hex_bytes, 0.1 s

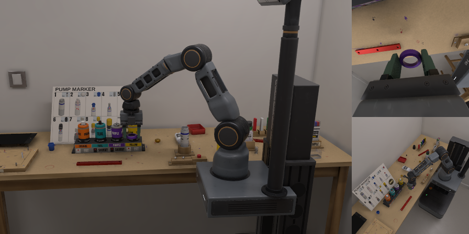R -188 521 1459, 0 100 0, 99 0 12, 48. Base. Camera 647, 0 29 96, 100 -1 0

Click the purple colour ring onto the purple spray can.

8E978E766800800800974800800800
